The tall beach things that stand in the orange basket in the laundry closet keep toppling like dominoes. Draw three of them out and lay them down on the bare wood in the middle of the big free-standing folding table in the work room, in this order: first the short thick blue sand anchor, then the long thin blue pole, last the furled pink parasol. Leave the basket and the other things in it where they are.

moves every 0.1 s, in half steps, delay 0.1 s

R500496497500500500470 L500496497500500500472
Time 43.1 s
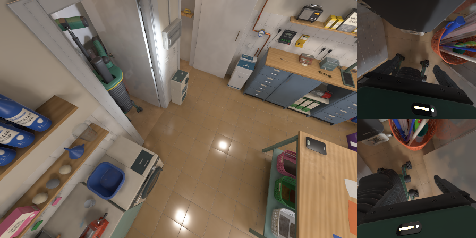C561 R213896716500600500554500584110e199753731 L124907683500600500554500584110e140768652

R473492498500502500500 L495482491500496500500
R430484498500504500500 L486458478500492500500
R400476494500504500500 L478442472500488500500
R390470492502506499460 L477438467500486500500
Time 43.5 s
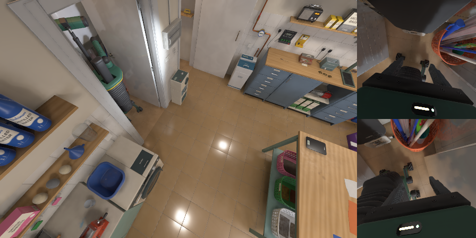C561 R204895716500600500556500583080e196750727 L122901681500600500551500586082e139764650

R395462485501506502500 L477436467500486500500
R401452480501506502500 L476436468500486500500
R414440473500506500500 L480436470500486500500
R422428464500506500500 L480436470500486500500
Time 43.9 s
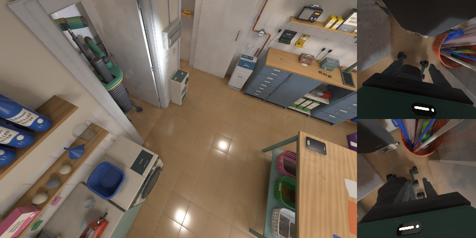C561 R183886713500600500559499580040e186741712 L117889675500600500542500591082e138753644

R430420458500508500500 L478436469500486500500
R437418455500508500500 L477438467500486500500
R439418454498508501500 L478438469499486498500
R440418455498508501500 L477436470499486498500
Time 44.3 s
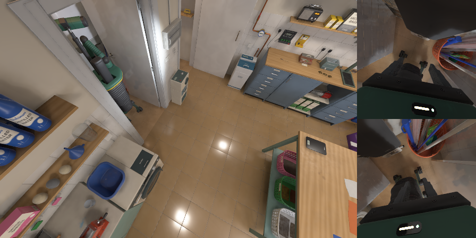C561 R168870705500600500564499577040e187729692 L113876669500600501532500595082e139743636

R440418455500506500500 L480436470500486500500
R439418456500506500500 L480438470500486500500
R454438467500506500500 L484454477
R481468485 L491476489500496500500
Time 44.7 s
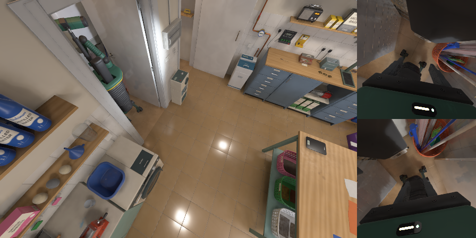C561 R156854695500600500567500574040e195721678 L108863663500600501523499597082e141734628

R497492500
hold
hold
hold
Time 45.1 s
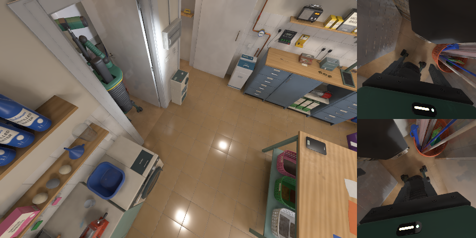C561 R154852694500600500568500573040e196720676 L107862662500600501522499598082e141732626

hold
R503496498 L503496498
hold
hold
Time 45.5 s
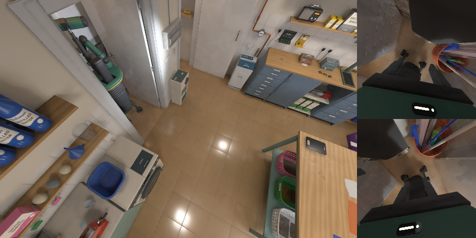C561 R154852694500600500568500573040e196720676 L108862662500600501522499597082e142732626

L502496499
R502500499 L502498499
R502506499e497510500 L502506499e498512501
R502516499e499520498 L502516499e498522501
R502526499e500532500 L502526499e498532501
R502536499e498538501 L502534499e498540501
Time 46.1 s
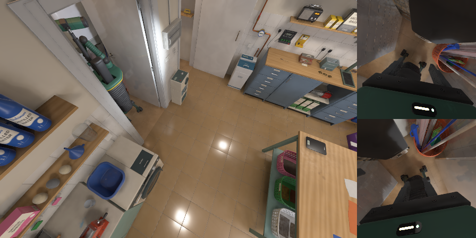C561 R155854694500600500568500573040e196722676 L108864662500600500522500597082e142734626

R502544499e496546501 L502544499e497546502
R502552499e491550502 L502552499e494552505
R500548500e492548503 L502550499e494552505
R500542500e497544502 L502542499e497546502
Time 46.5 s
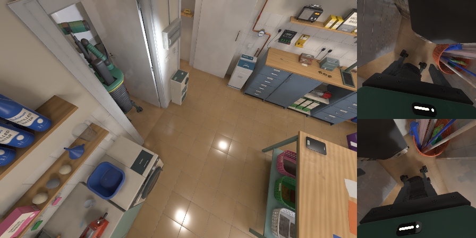C561 R155864694500600500568500573040e195731676 L108873662500600501522500597082e141743627

R502538499e500542500 L502538499e498544501
R503540498e500544500 L502540499e498546501
R502542499e498546501 L502542499e498546501
R500540500e500544500 L502538499e500544500
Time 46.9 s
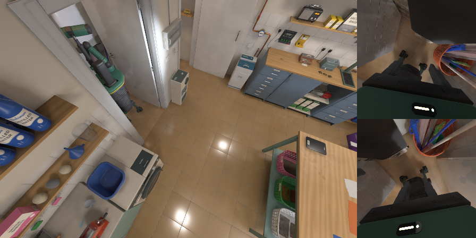C561 R155873694500600500568500573040e195740676 L108883662500600501522499597082e141752627

R500540500e500544500 L502540499e498544501
R502538499e500544500 L502538499e498544501
R502540499e498544501 L502540499e497546502
R502540499e500544500 L500538500e498544501
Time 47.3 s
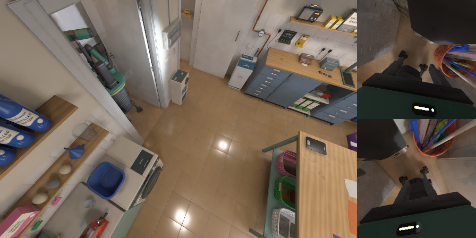C561 R154882694500600500568500573040e195749676 L108892662500600500522500597082e141761627

R502542499e498544501 L502542499e498546501
R502542499e497544500 L502542499e498546501
R502538499e500544500 L502540499e498544501
R502538499e500544500 L500538500e498544501
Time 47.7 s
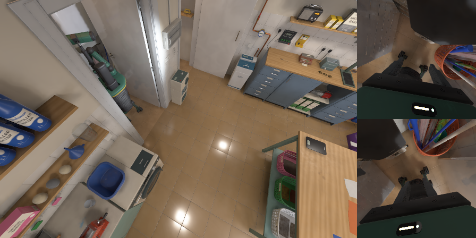C561 R154891694500600500568500573040e195758676 L108901662500600501522499597082e141771627

R502538499e500544500 L502538499e498544501
R502542499e497544500 L502540499e498546501
R502542499e498544501 L502542499e498546501
R500540500e498544501 L500540500e498546501
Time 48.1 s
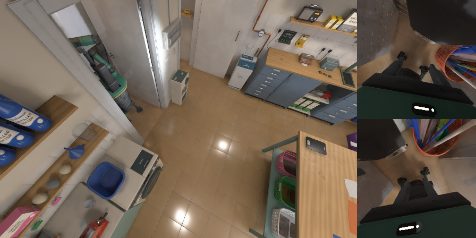C561 R155900694500600500568500573040e195767676 L108910662500600500522500597082e141779627

R500538500e500544500 L502538499e498544501
R502540499e500544500 L502540499e498544501
R502538499e502542499 L502538499e500544500
R502530499e507540499 L502530499e503540498
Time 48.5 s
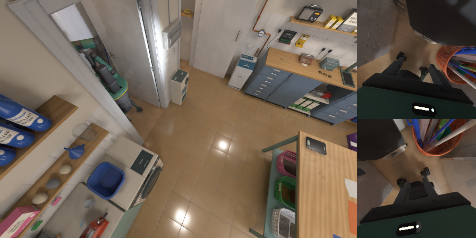C561 R154909694500600500568500573040e195776676 L108919662500600501522499597082e141788627

R500520500e509530498 L500520500e502530496
R502510499e503518500 L502510499e499518498
hold
hold
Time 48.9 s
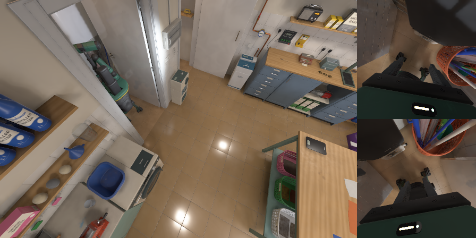C561 R154914694500600500568500573040e197782676 L108924662500600501522499597082e142794626

hold
hold
Re503502513
hold
R501498502
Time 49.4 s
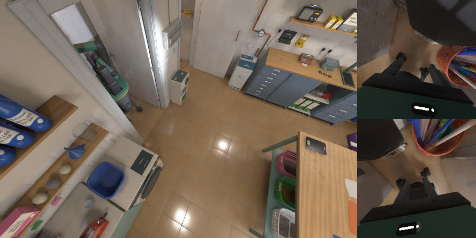C561 R154914694500600500568500573040e197782677 L108924662500600501522499597082e142794626

hold
hold
B501499497
B502498486
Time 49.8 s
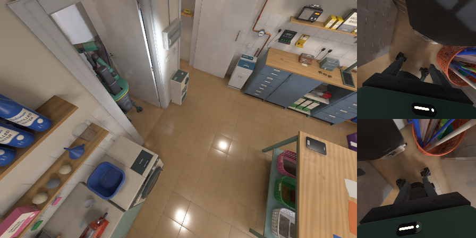C561 R155914694500600500568500573040e197782678 L108924662500600501522499597082e142794626

L501498502 B505495470
B507492455
B509490443
B510489435
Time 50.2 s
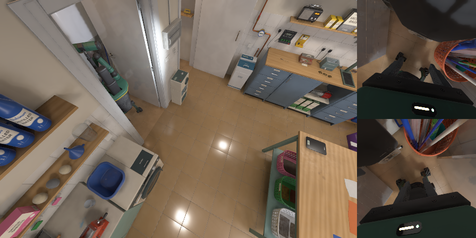C561 R162914704500600500575500566040e201782682 L112924676500600501532499595082e142795635

B510488432
B510489435
B509490442
B507492452
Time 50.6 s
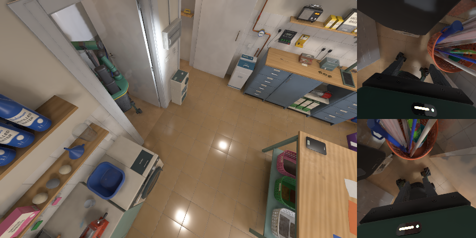C561 R179914720500600500587500550040e213782690 L125924703500600500550500586082e145795656

L500498497500500500500 B505494467
B503497484
hold
hold
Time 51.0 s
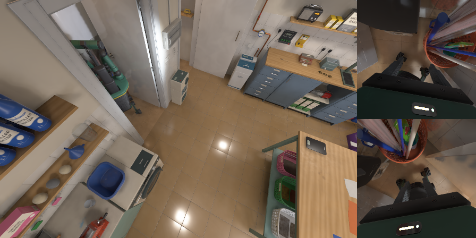C561 R187914726500600500591500542040e220782694 L132924714500600500558500582082e149795667

hold
hold
hold
hold
Le475502491
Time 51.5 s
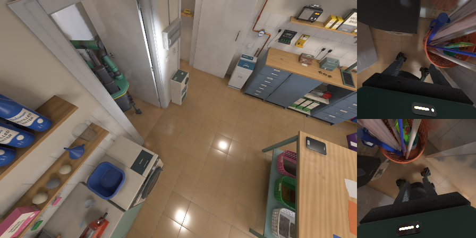C561 R187914726500600500591500542040e220782694 L131924713500600500557500582082e149795667

Le455504484
Le447506480
Le447510480
Le447512480
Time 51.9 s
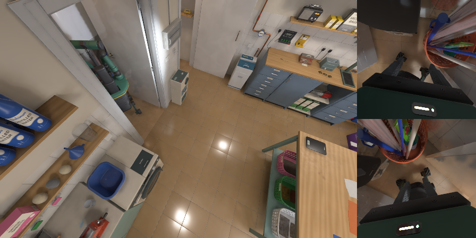C561 R187914726500600500591500542040e220782694 L131924713500600500557500582082e142795664

Le444516480
Le443520478
L498502501e443526481
L488526524504496505500e460538511
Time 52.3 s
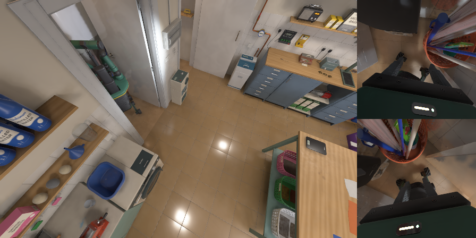C561 R187914726500600500591500542040e220782694 L131924713500600500557500582082e131798660

L475554550507490509500
L469572564507488512500
L467574566508488514500
L467574566508488514500
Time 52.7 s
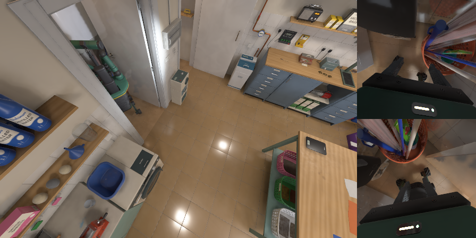C561 R187914726500600500591500542040e220782694 L127934721495600503553500585082e126808667

L465572565509488515500
L466574564509488515500
L469576562511490517500e532578554
L476578554512492519500e540580552
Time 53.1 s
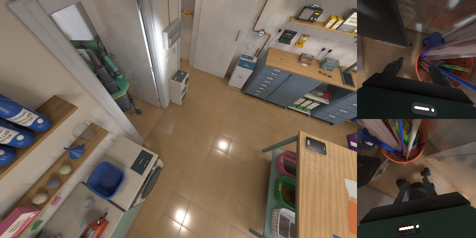C561 R187914726500600500591500542040e220782694 L120950735485599507545500589082e130823679

L481578545512494521500e554578550
L490580536513496523500e574576549
L496580528512498526500e585580545
L501580524514500527500e597584537
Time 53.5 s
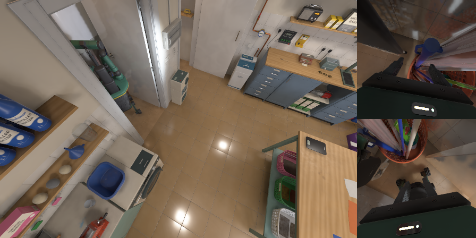C561 R187914726500600500591500542040e220782694 L115969745470595513540500592082e144843691

Re498500501 L503574520514500527500e588590526
L504546515509502518500
L502516506
hold
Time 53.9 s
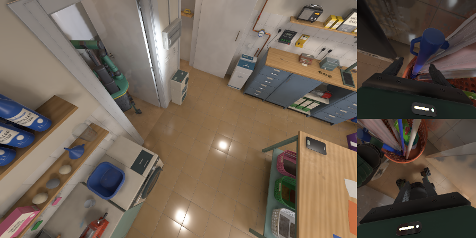C561 R187914726500600500591500542040e220782694 L116982748457588518539500592082e154855694

hold
hold
hold
L488502507503500500500
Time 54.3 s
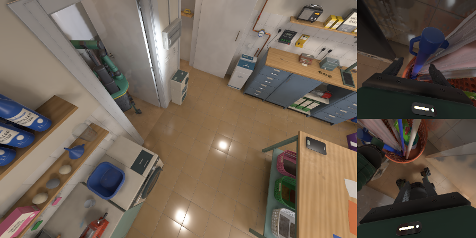C561 R187914726500600500591500542040e220782694 L116982748457588519540500592082e155856695

L478510514
L473512514
L474512512500502500500
L471514515
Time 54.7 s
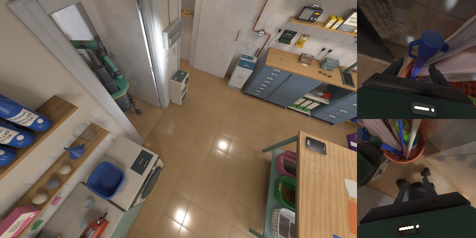C561 R187914725500600500591500542040e220782694 L113983750456588521540498592081e153859694

L473518514
L473518511
L476516511
L483510508
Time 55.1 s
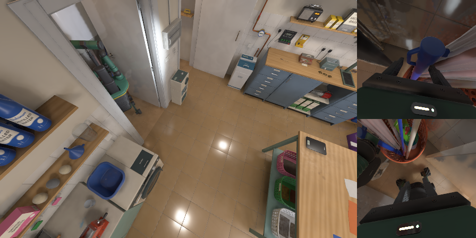C561 R187914725500600500591500542040e220782694 L107985753457587522541498591080e149863692

hold
L497504500
hold
hold
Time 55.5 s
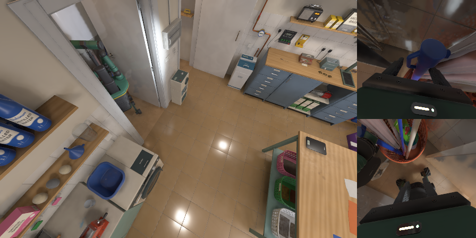C561 R187914725500600500591500542040e220782694 L105986754457588522541498591081e147866691

L492508503498504501500
L486512508500512500496
L483514513502516499500
L481514512503516498500
